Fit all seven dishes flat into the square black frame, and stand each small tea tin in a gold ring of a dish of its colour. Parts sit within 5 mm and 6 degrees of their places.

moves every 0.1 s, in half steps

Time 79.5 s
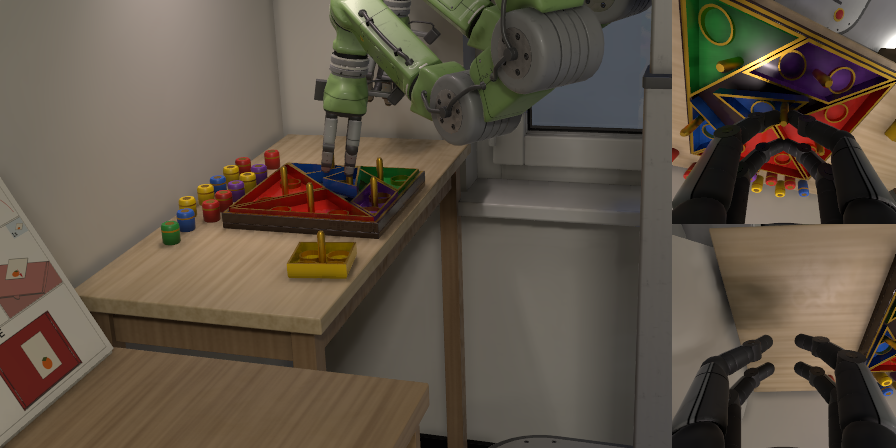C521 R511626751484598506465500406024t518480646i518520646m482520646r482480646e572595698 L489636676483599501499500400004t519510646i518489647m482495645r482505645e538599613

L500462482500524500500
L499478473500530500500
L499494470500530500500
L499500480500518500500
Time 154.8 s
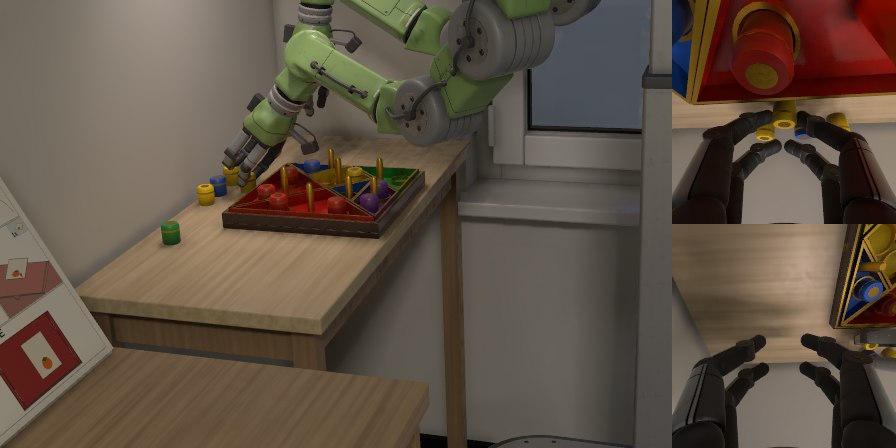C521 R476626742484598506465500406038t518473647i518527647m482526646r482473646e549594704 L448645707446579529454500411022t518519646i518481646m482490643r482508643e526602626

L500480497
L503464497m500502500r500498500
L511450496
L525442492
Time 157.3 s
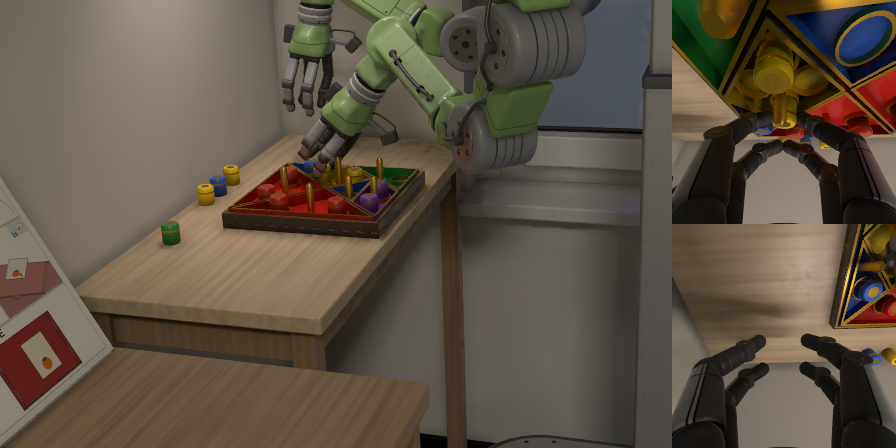C521 R476626742484598506465500406038t518473647i518527647m482526646r482473646e549594705 L480640698446579529454500411022t518519647i518481647m482492643r482506643e542608610

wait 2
Lt500495499i500507498m500501500r500499500
L501500498t500499500i500501500m500501500r500499500
Lt500501500i500499500m500499500r500501500
Lt500502500i500499500m500498500r500502500
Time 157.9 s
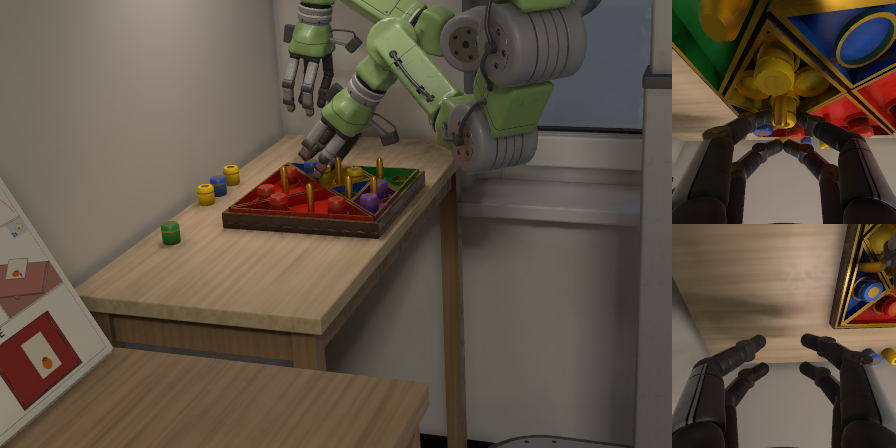C521 R476626742484598506465500406038t518473647i518527647m482526646r482473646e549594705 L480640698446579529454500411025t518520647i518479647m482492643r482507643e542608610

Lt500503500i500499500m500497500r500503500
Lt500504500i500498499m500497500r500503500
Lt500510500i500492499m500487502r500514502
Lt500512500i500493499m500486502r500516502
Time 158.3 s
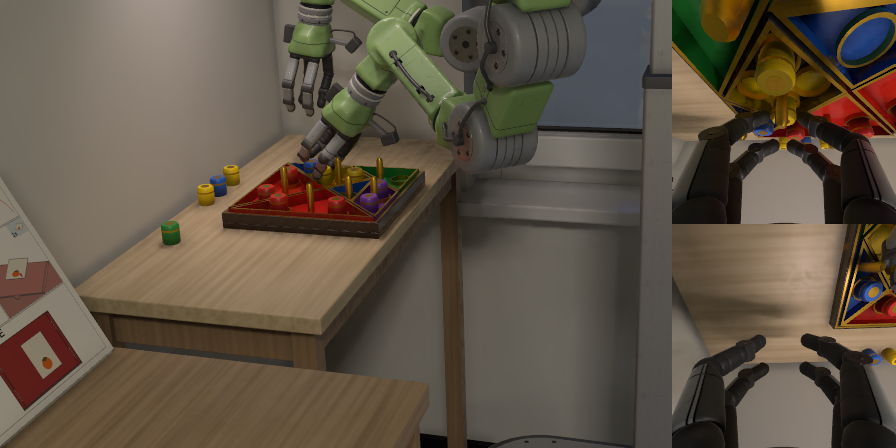C521 R476626742484598506465500406038t518473647i518527647m482526646r482473646e549594705 L480640698446579529454500411032t518523646i518475646m482485644r482514644e542608610

Lt500512500i500496500m500487502r500514502
Lt500511501m500492502r500509502
hold
L500492497t500502501i500501500m500499501r500501501
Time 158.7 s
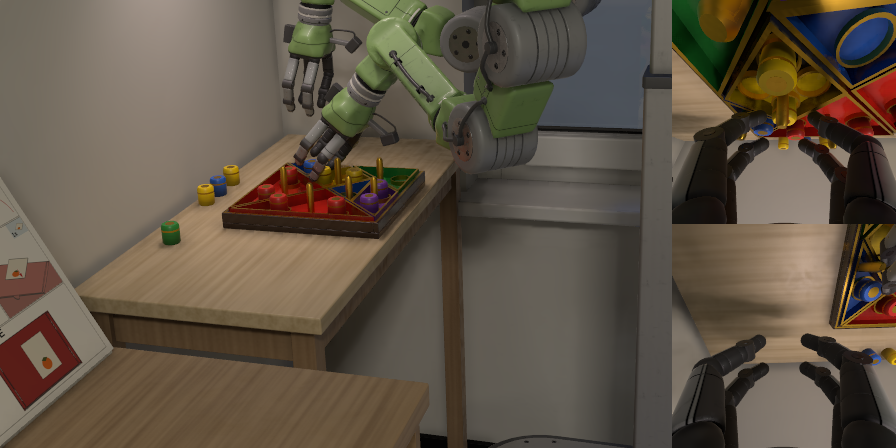C521 R476626742484598506465500406038t518473647i518527647m482526646r482473646e549594705 L480640698446579529454500411045t518534646i518473646m482475646r482526646e542608610

L497478497t500494500i500506499m500505499r500495499
L485456495495504496500t500489498i500511497m500511497r500489497
L465442491489508491500t500489498i500513497m500513496r500487496
L435448486485514484500t500499500i500496501m500495501r500505501
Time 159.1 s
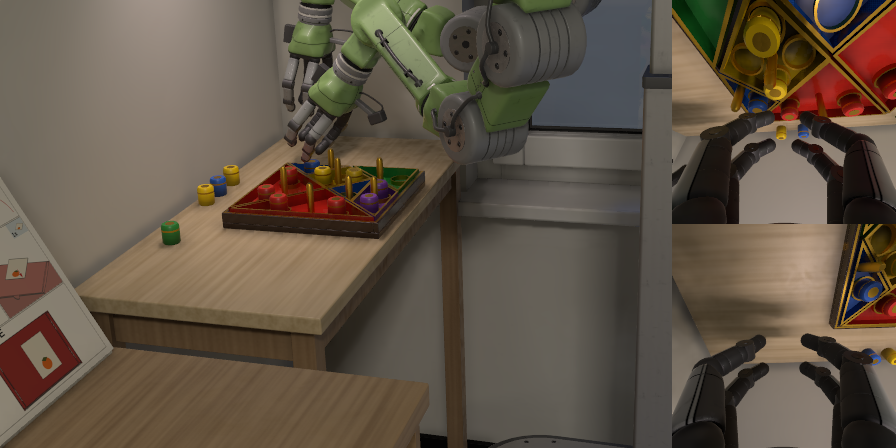C521 R476626742483598506465500406038t518473647i518527647m482526646r482473646e549594705 L476633697449582527451499413027t518525645i518482644m482483644r482517644e540606614

L408464481479518479500
L392478478477520475500m500489503
L389490476477524472500t500501501r500505501
L392504475477526472500
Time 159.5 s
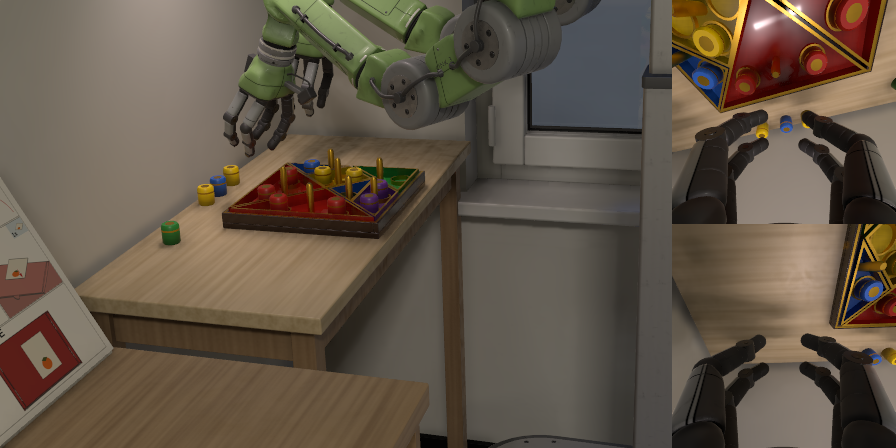C521 R476626742484598506465500406038t518473647i518527647m482526646r482473646e549594705 L452628692472594518436495424037t518527646i518474646m482474647r482526647e522595625

L400518478479524472500
L421534482484520476500
L444548486489516482500
L468552491492512488500
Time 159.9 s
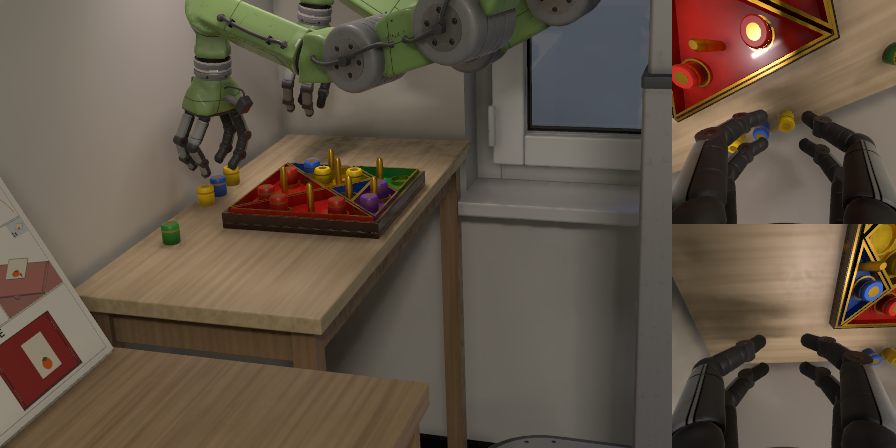C521 R476626742484598506465500406038t518473647i518527647m482526646r482473646e549594704 L438635689489599510426499433037t518527647i518474646m482473647r482526647e503583633

L487546494495510493500
L498528499498506496500
hold
L503500500
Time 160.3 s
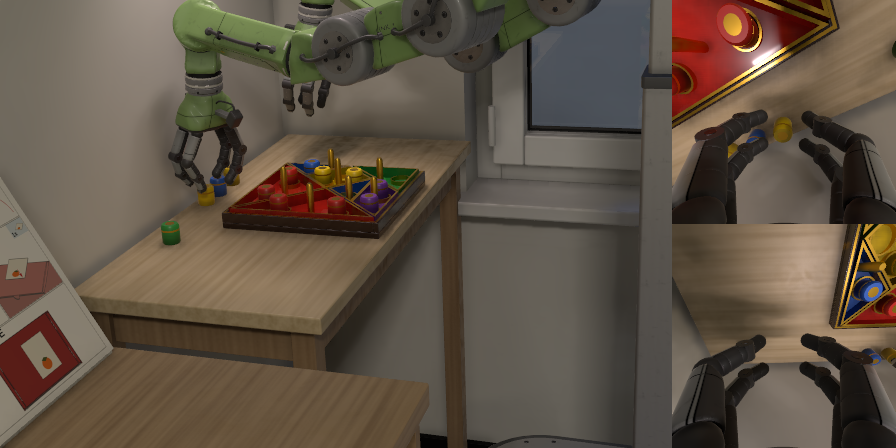C521 R476626742484598506465500406038t518473647i518527647m482526646r482473646e549594704 L436642689494600508423501436037t518527647i518474646m482473647r482527647e499580634

hold
hold
hold
L501512498t500494500i500505500m500505500r500495500
L501524498t500490500i500510500
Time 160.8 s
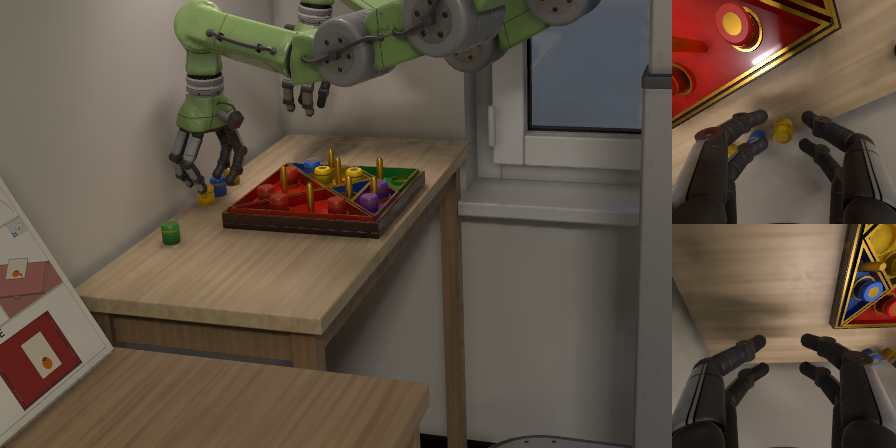C521 R476626742484598506465500406038t518473647i518527647m482526646r482473646e549594704 L436643689494599508423500436035t518526647i518474646m482474647r482526647e500581634

L501524498t500495500i500505500m500506500r500495500
L501518498500500503500t500495500i500505500m500506500r500495500
L501510498i500503500m500506500r500495500
Lt500499500i500501500m500502500r500498500
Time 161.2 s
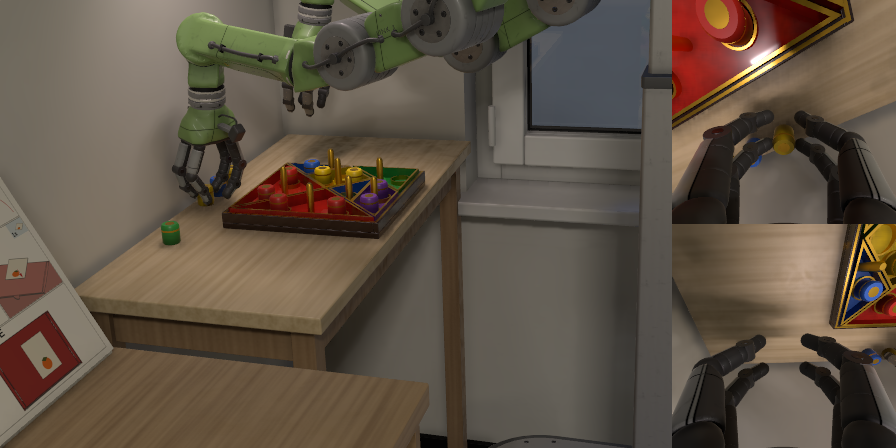C521 R476626742484598506465500406038t518473647i518527647m482526646r482473646e549594704 L436647689493599508423500436020t518518647i518481646m482480647r482521647e500582634

Lt500497498i500505498m500506497r500494497
Lt500494497i500510496m500511495r500489495
L501500498t500492497i500512496m500514495r500486495
Li500508497r500487496
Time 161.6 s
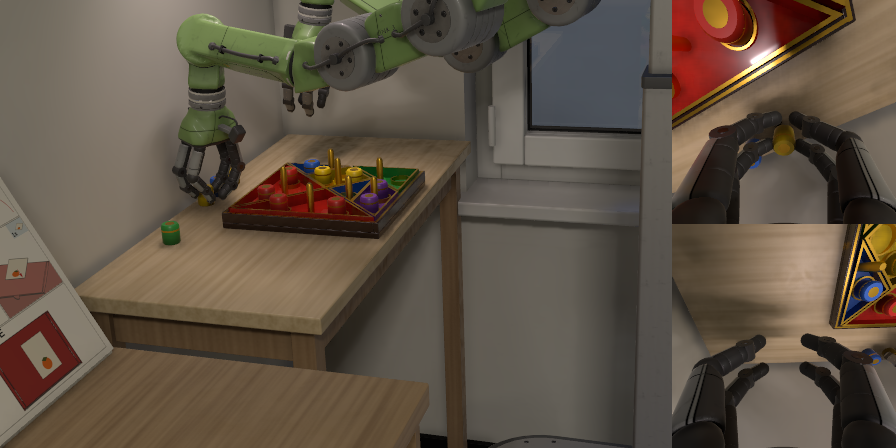C521 R476626742484598506465500406038t518473647i518527647m482526646r482473646e549594704 L436648689493599508423500436004t518511644i518491643m482481646r482520646e500582634

hold
L503494497
L503482497500502500500
L503466497500508500500
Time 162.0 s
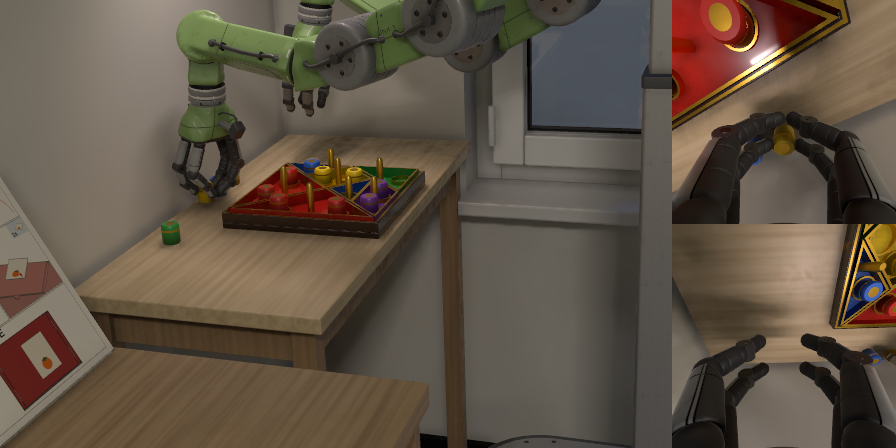C521 R476626742484598506465500406038t518473647i518527647m482526646r482473646e549594704 L436645689493599508422500437000t518509643i518493642m482481646r482520646e500582634

L510450495500516500500
L521438494500522500500
L545434491500532500500
L567438489498544499500
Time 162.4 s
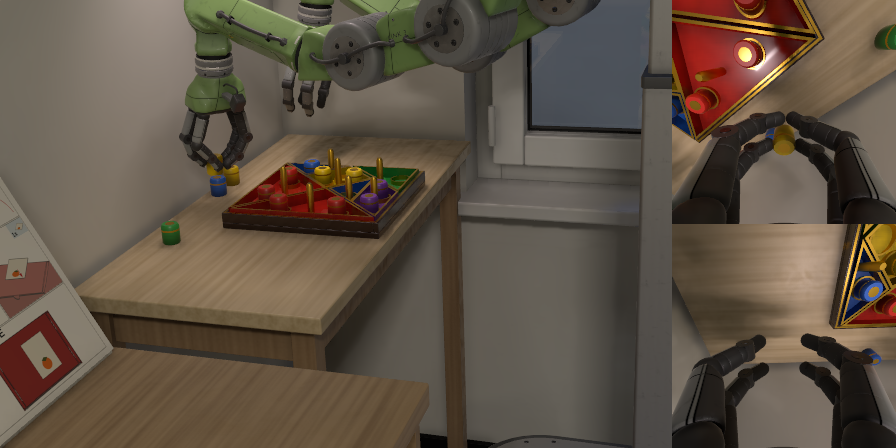C521 R476626742484598506465500406038t518473647i518527647m482526646r482473646e549594704 L442633687494599510411499454000t518509643i518493642m482481646r482520646e503582632

L588454486498552499500
L600470485498556499500
L607488486498560499500
L605496488500560497500
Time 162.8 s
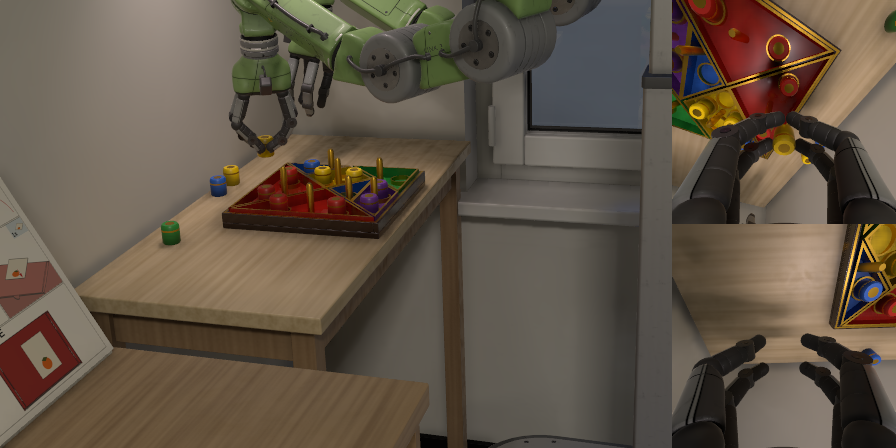C521 R476626742484598506465500406038t518473647i518527647m482526646r482473646e549594704 L463627685498599511400499494000t518509643i518493642m482481646r482520646e516586626

Re497502500 L601506490500556497500e556508469
L593514490498548499500t500507503i500490504m500503500r500496500
L576528492498538499500i500490505r500496501
L558536494498530499500m500504500r500495501
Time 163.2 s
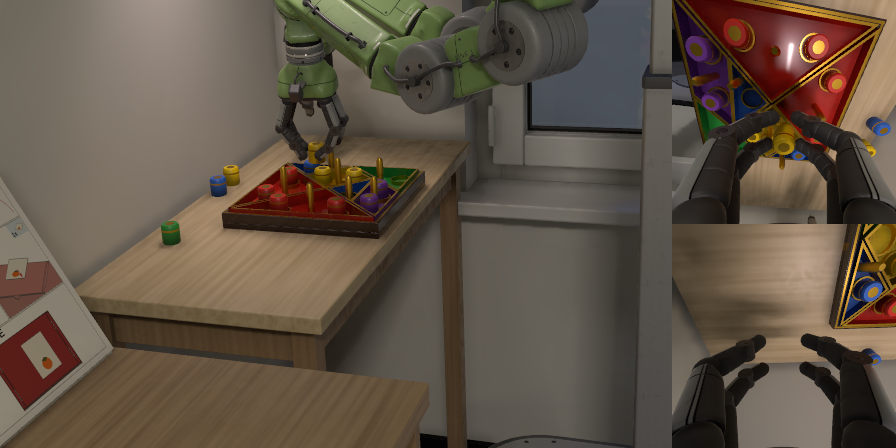C521 R476626742484598506465500406038t518473647i518527647m482526646r482473646e549595705 L480630683501599510403499523011t518514646i518487645m482480647r482520647e527589620

L535538496500520497500r500494500
L518536497501514498500i500499500m500506499r500493499
L507522498500508500500m500507499r500492498
hold
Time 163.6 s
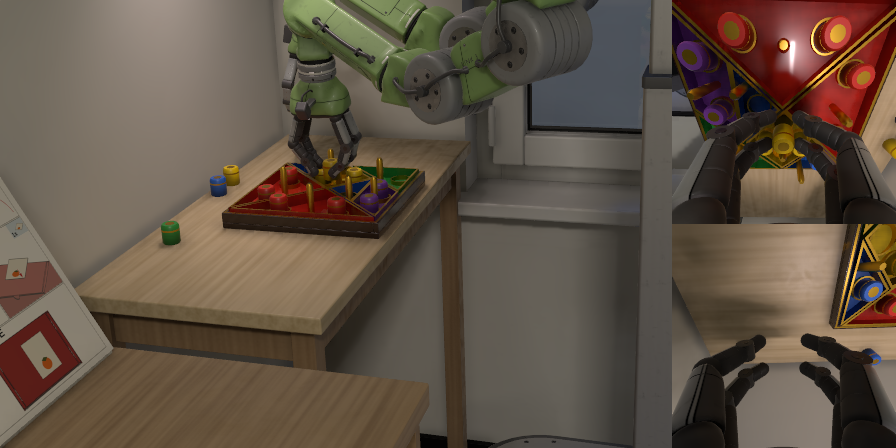C521 R476626742484598506465500406038t518473647i518527647m482526646r482473646e549595705 L485638683503599510406500535016t518516646i518484646m482480648r482520648e530592618

Lm500509498r500492497
Lm500509497r500491497
L501500498m500510497
L503506500m500510496r500490496
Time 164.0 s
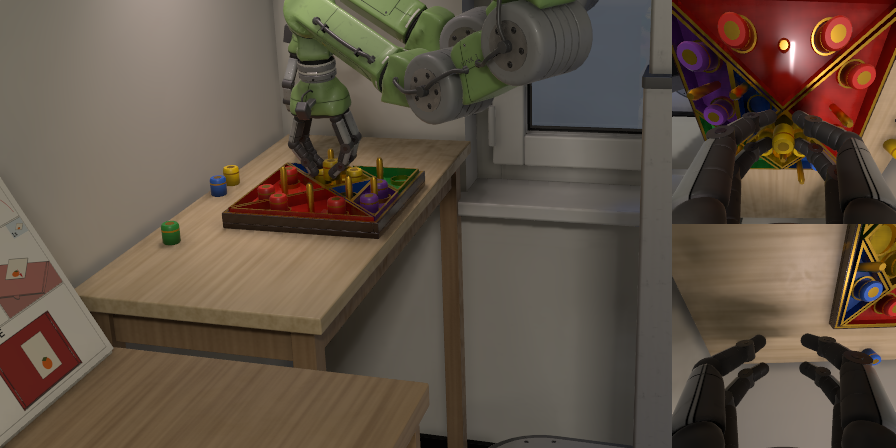C521 R476626742484598506465500406038t518473647i518527647m482526646r482473646e549595705 L485638683503599510406500535016t518516646i518484646m482480648r482519648e530592618

L503514503m500511496
L503514503r500489496
L502512501m500512496r500489496
L501512498r500488496
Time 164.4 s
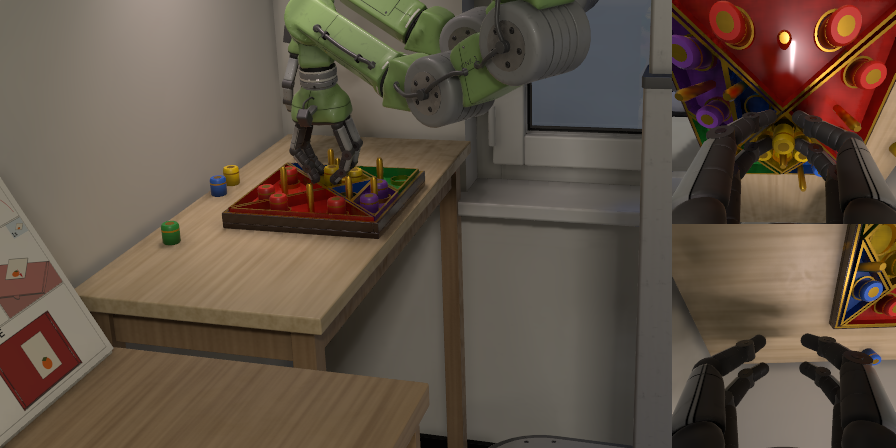C521 R476626742484598506465500406038t518473647i518527647m482526646r482473646e549595705 L485641684503599510406500535016t518516646i518484646m482480648r482519647e530593618

L501512496m500513495
L501508496r500487495
L503506497m500514495
Lm500514495r500486495
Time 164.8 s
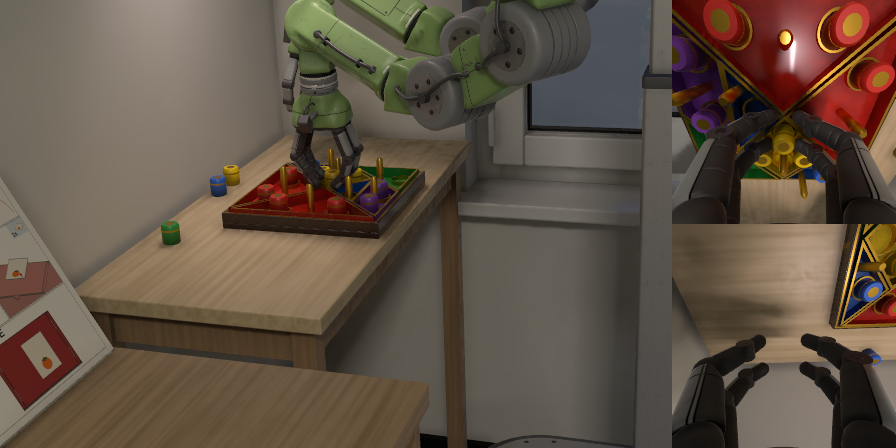C521 R476626742484598506465500406038t518473647i518527647m482526646r482473646e549595705 L485643683503599510406500535016t518516646i518484646m482481647r482519647e530594618

Lm500515495r500486495
hold
Lm500516494r500485494
L501500498t500504500i500496500m500513494r500488494
Lt500509500i500491500m500507495r500494495
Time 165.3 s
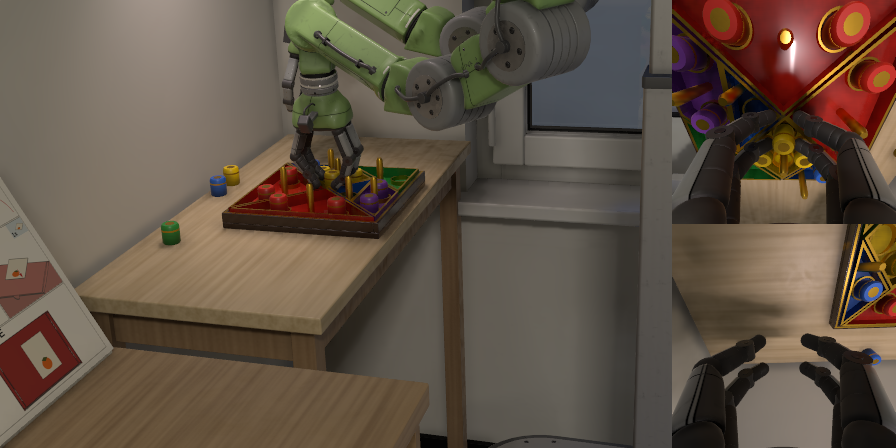C521 R476626742484598506465500406038t518473647i518527647m482526646r482473646e549595705 L485643683503599510406500535020t518518646i518482646m482481647r482519646e530594618

L501500498t500510500i500490500m500504496r500497496
Lm500502497r500498497
Lm500501498r500499498
Lm500500499r500500499
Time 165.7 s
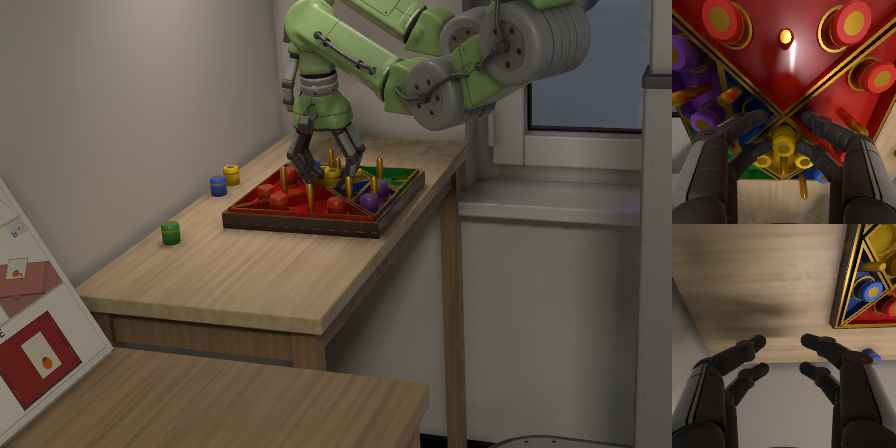C521 R476626742484598506465500406038t518473647i518527647m482526646r482473646e549595705 L485643683503599510406500535037t518527646i518474646m482480644r482521644e530594618

Lm500499499r500501500
Lm500497500r500502501
Lm500497501r500503502
Lm500495502r500504502
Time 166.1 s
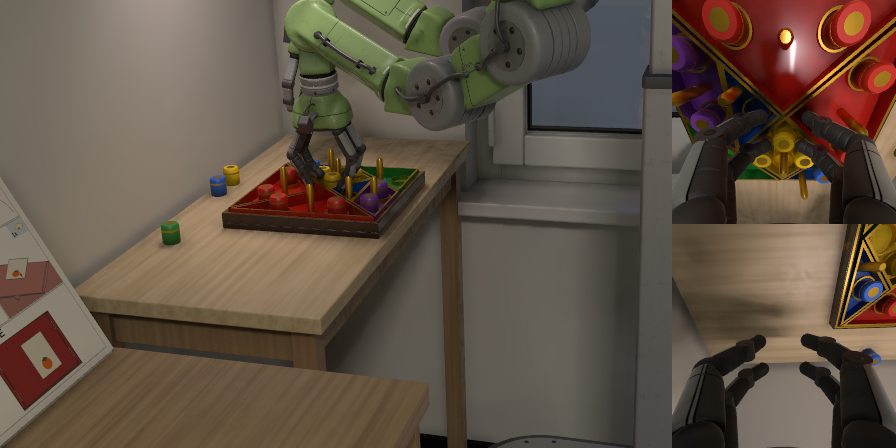C521 R476626742484598506465500406038t518473647i518527647m482526646r482473646e549595705 L485643683503599510406500535037t518527646i518473646m482477644r482523645e530594618

Lm500496502r500504502
Lm500497502
Lm500498501
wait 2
R520492517 L501490498
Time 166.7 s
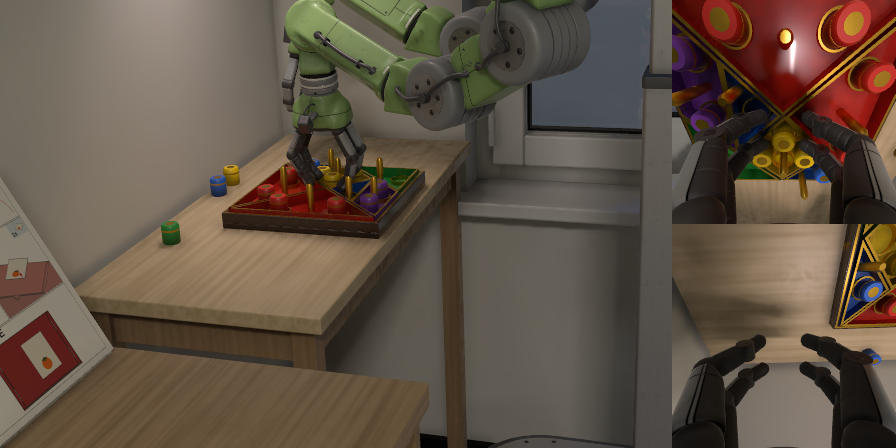C521 R476626742484598506465500406038t518473647i518527647m482526646r482473646e549595705 L485643683503599510406500535037t518527646i518473646m482474646r482526647e530594618

R542488537 L498478499500498500500
R559490551 L488460492500490500500
R564496555 L473448485499480502500
R555502550 L448454474499466502500
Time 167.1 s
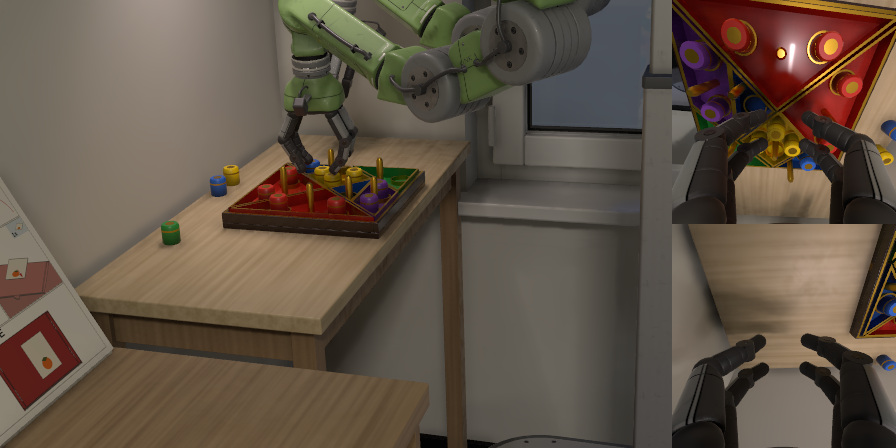C521 R488625753483598506465500406038t518473647i518527647m482526646r482473646e554595707 L481634682501600510403499525037t518527646i518473646m482473646r482526647e529591618

R541508538 L424470463499456502500
R523506520 L407484454500446503500
L401494449500440503500
L397498445502434501500
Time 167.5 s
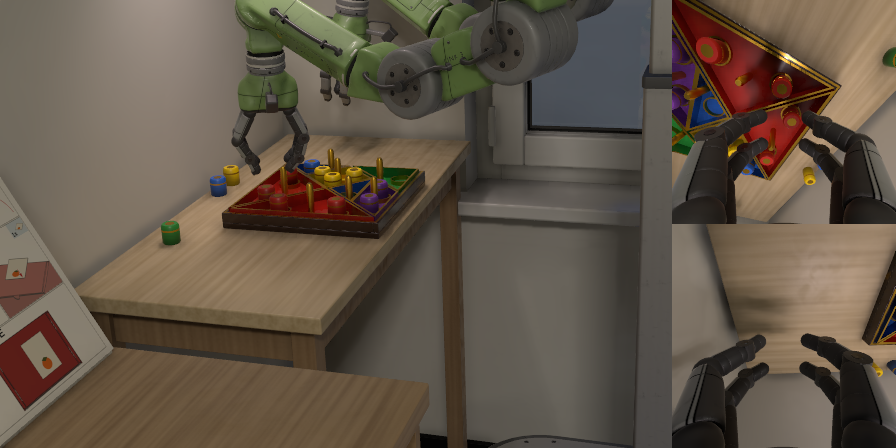C521 R492626757483598506465500406038t518473647i518527647m482526646r482473646e557595708 L461632672497600509401498483037t518527646i518473646m482473646r482526647e521590618

L397498445503430503500
L398496444503428505500
L399498442503430505500
L402502442505436504500
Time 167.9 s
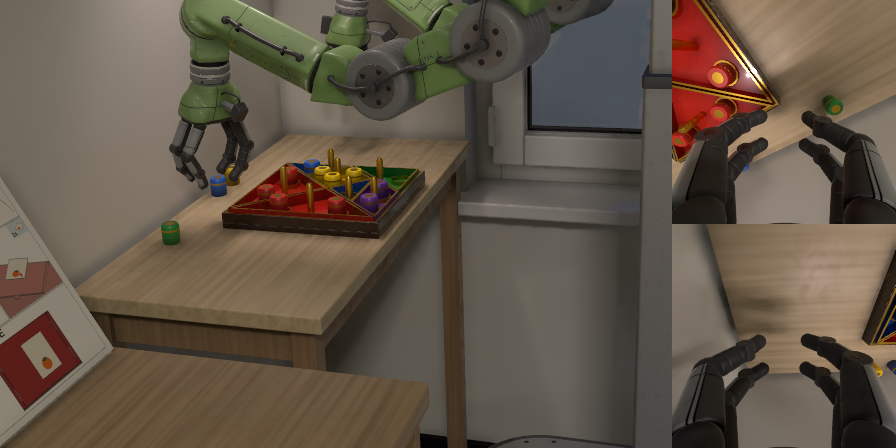C521 R492626757484598506465500406038t518473647i518527647m482526646r482473646e557595708 L438632660491599508423498436037t518527646i518473646m482473646r482526647e510589617

L407508446506442505500
L421520453506450505500
L439530463505462504500
L463536476503474503500
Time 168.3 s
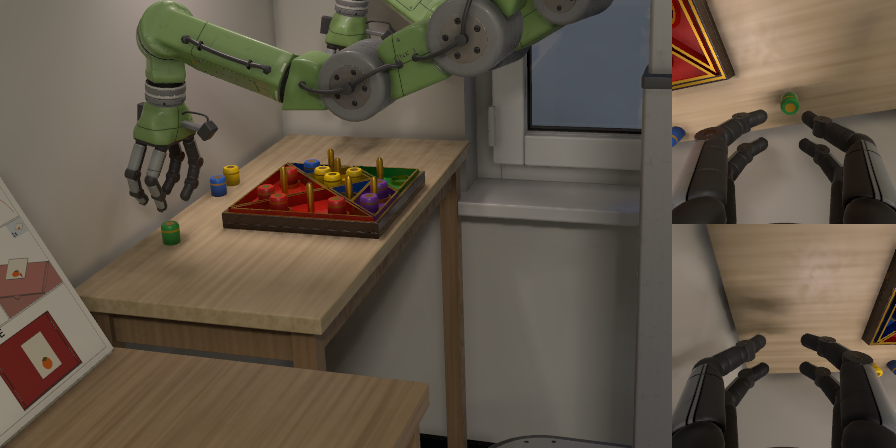C521 R492626757484598506465500406038t518473647i518527647m482526646r482473646e557595708 L422637651486599508448500414037t518527646i518473646m482473646r482526647e501588615

L483536486503482503500
L497522495503490503500
hold
hold
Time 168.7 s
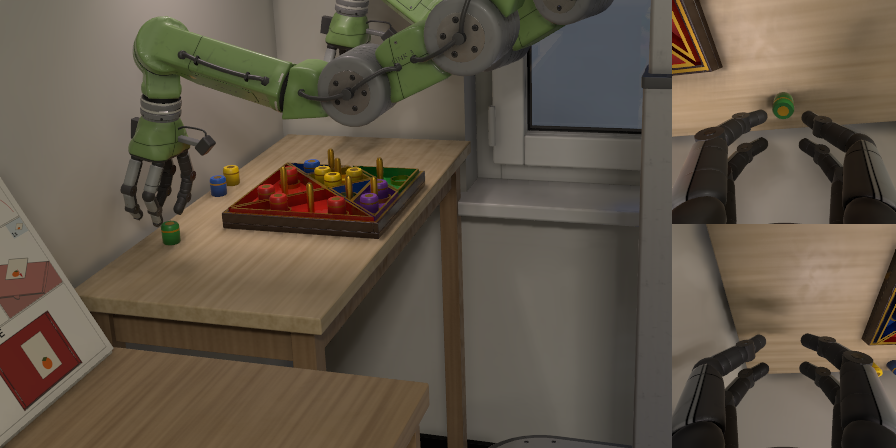C521 R492626757484598506465500406038t518473647i518527647m482526646r482473646e557595708 L420641650485598509454501411037t518527646i518473646m482473646r482526647e500589615

R501500498 L503500500
L503502500t500498500i500502500m500502500r500497500
L502512501t500492500i500508500m500508500r500495500
L502522501t500490500i500510500m500510500
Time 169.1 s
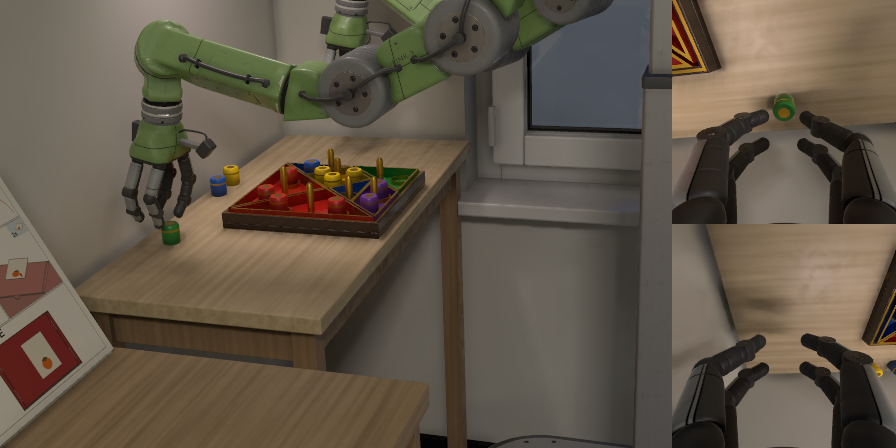C521 R492626757484598506465500406038t518473647i518527647m482526646r482473646e557596708 L420643651485598509454501411029t518522646i518477647m482477646r482524647e501590615

L503524500t500495500i500505500m500504500r500495500
L501518498499500502500t500496500i500505500m500505500r500495500
L501510498t500501500i500501500r500495500
L501506498t500497499i500505498m500504499r500497499
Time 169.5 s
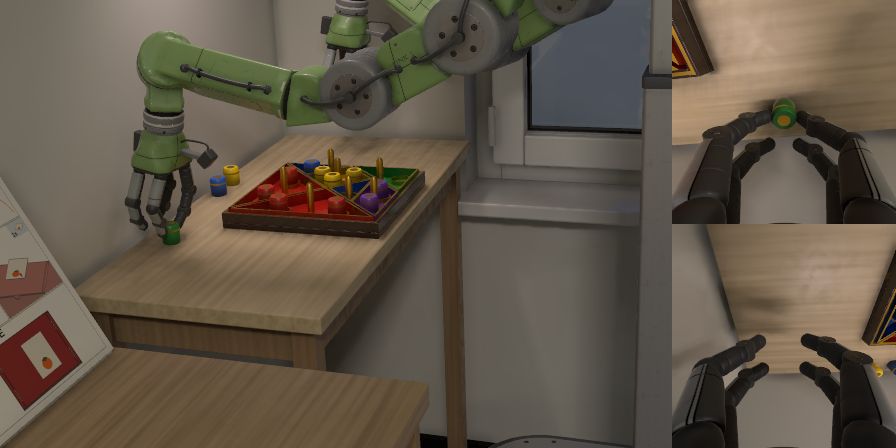C521 R492626757484598506465500406038t518473647i518527647m482526646r482473646e557596708 L420646651484598508454500411025t518520647i518479647m482483646r482518647e501591615

Lt500493497i500511496m500507497r500494497
Lt500489496i500515494m500511495r500490495
Li500514495
Lm500506498r500494498
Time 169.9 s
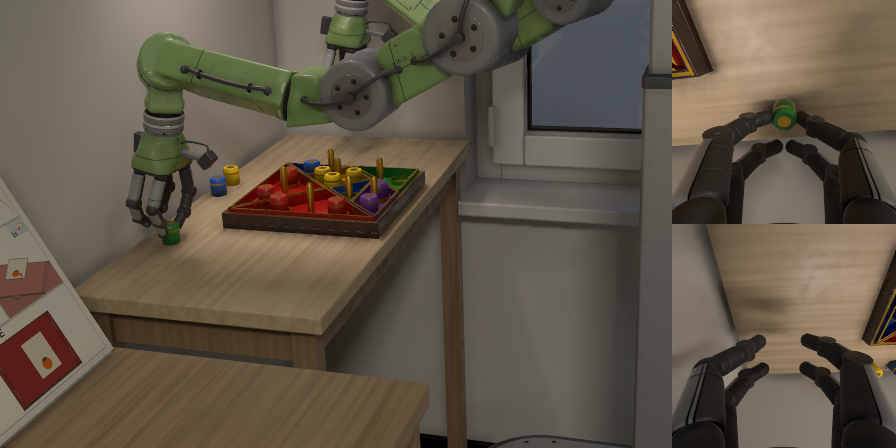C521 R492626757484598506465500406038t518473647i518527647m482526646r482473646e557596708 L420646651484598508454500411022t518519646i518481646m482493642r482509642e501591615

hold
L501496498
L501482498
L503464500500502500500
L509446502500508500500
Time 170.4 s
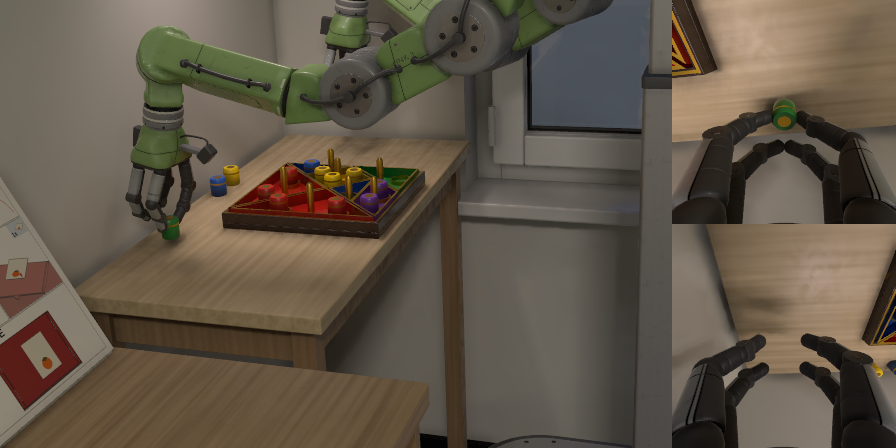C521 R492626757484598506465500406038t518473647i518527647m482526646r482473646e557596708 L420644651484598508454500411022t518519646i518481646m482493642r482508642e501590615

L521436510500514500500
L546438524500522500500
L571444537500530500500
L591458547498538499500
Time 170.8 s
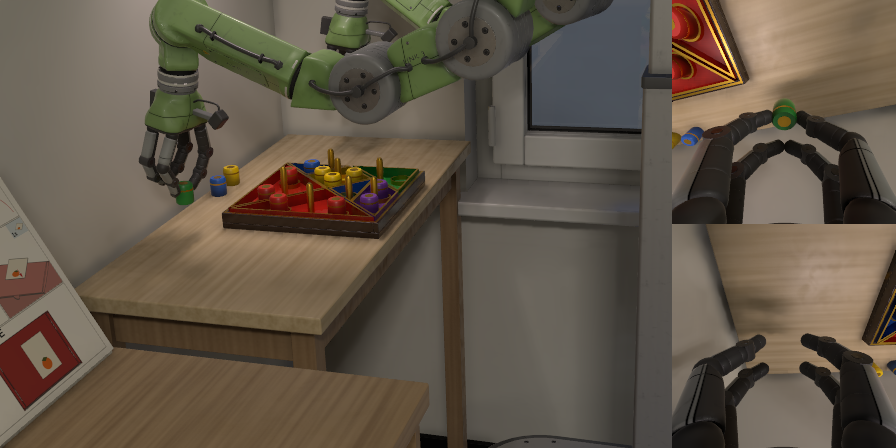C521 R492626757484598506465500406038t518473647i518527647m482526646r482473646e557596708 L429630656485598511440500420022t518519646i518481646m482493642r482508642e505589615

L600472552498542499500
L606486554500546497500
L610492556500548497500
L612496554500550497500
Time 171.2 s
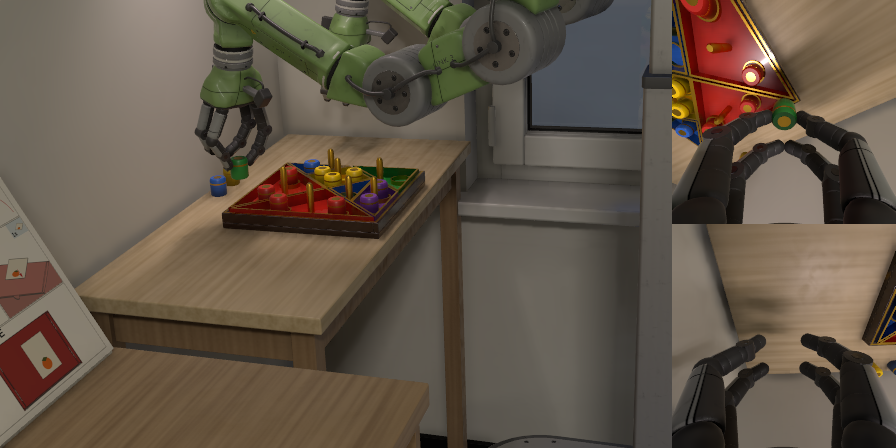C521 R492626757484598506465500406038t518473647i518527647m482526646r482473646e557596708 L452626667489598514418499443022t518519646i518481646m482493642r482508642e517591616

L612500554501552498500
L612502554500554500500
L612502554498554499500
L612500554500552497500
